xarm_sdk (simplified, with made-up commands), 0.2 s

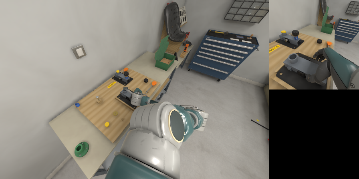R 273 -527 121, 47 -15 -87, -18 -98 7, 65, tips 17 6 124, 20 87 126, 3 86 125, -12 85 121, -32 87 110. Base. Head -68 49. Camera 78 -78 751, 24 -61 -75, -93 -37 0
arm.set_servo_cartesian([273.1, -527.3, 120.6, 175.1, -29.3, -8.2])
arm.set_gripper_position(580)
arm.move_thumb(16.6, 6.1, 124.3)
arm.move_index(20.3, 87.3, 125.8)
arm.move_middle(3.1, 85.9, 125.3)
arm.move_ring(-12.4, 84.8, 121.4)
arm.move_little(-32.3, 86.5, 110.3)
base.move(0.0, 0.0, 0.0)
head.move(-68.4, 48.7)

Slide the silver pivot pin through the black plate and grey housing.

arm.set_servo_cartesian([273.0, -526.7, 143.1, 175.2, -29.3, -8.2])
arm.set_gripper_position(728)
arm.move_thumb(16.0, -1.2, 124.1)
arm.move_index(20.7, 95.7, 125.3)
arm.move_middle(4.1, 94.5, 125.2)
arm.move_ring(-12.4, 93.9, 121.2)
arm.move_little(-30.2, 101.3, 104.2)
base.move(0.0, -0.1, 0.0)
